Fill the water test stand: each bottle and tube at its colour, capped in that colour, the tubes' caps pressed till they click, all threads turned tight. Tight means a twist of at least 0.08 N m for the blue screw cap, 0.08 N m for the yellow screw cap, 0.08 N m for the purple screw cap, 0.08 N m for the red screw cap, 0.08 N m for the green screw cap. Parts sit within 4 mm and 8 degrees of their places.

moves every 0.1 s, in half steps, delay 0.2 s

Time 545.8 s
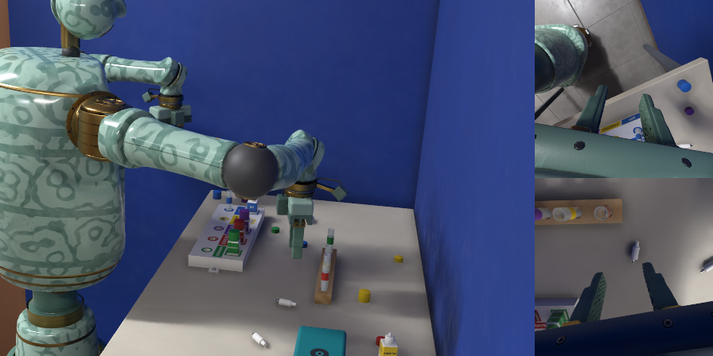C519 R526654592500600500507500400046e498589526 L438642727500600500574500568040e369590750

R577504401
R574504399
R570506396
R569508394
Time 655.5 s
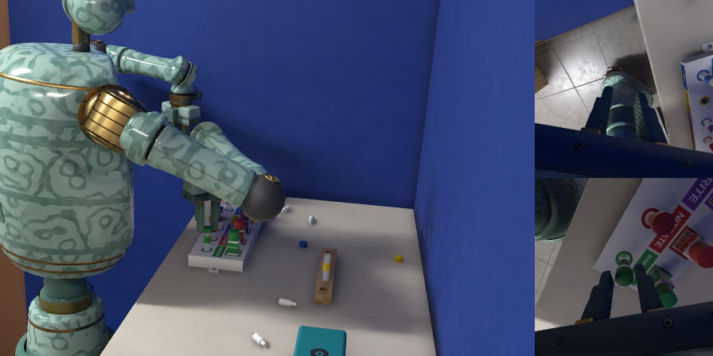C519 R473664641501600499579500561028e504618577 L445642734500600500578500437028e379584764

R495484494
R489488488
R485494485
R484500486501500502500
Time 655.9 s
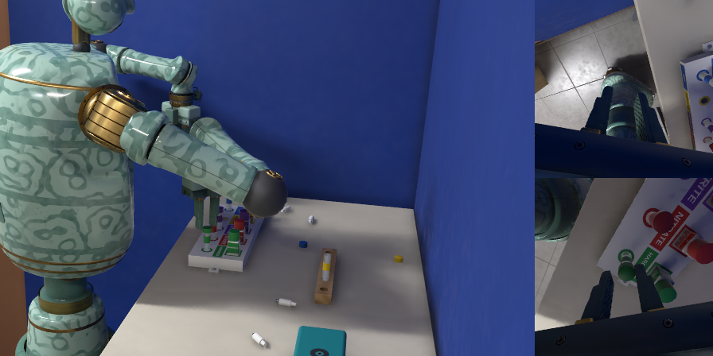C519 R472661640500600500579500561028e505616577 L445642734500600500578500437028e379584764

R489510492
R494520497
R497522499
R499526498
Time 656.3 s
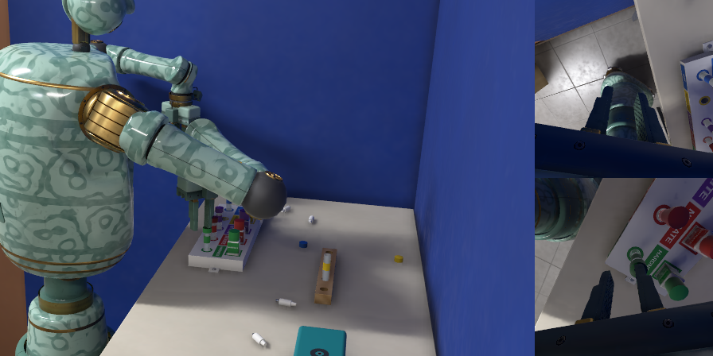C519 R470661638500600500579500561028e505616575 L445642734500600500578500437028e379584764

R499526498
hold
hold
R499500498497500504506
R506478495
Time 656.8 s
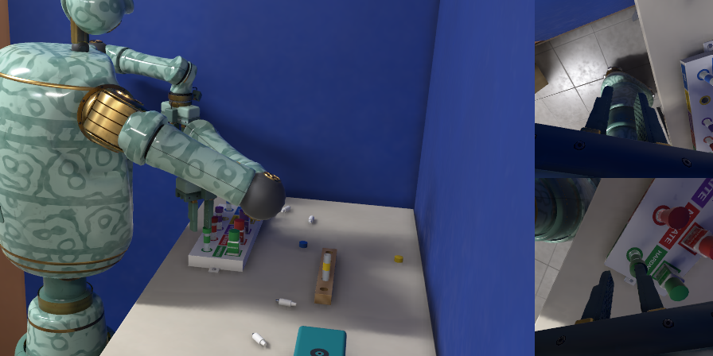C519 R470661638501600502579498561028e505617575 L444642733500600500578500437028e379584764

R534466487e508472476
R562468477e501476450
R587478468e495480433
R605488464e489482427
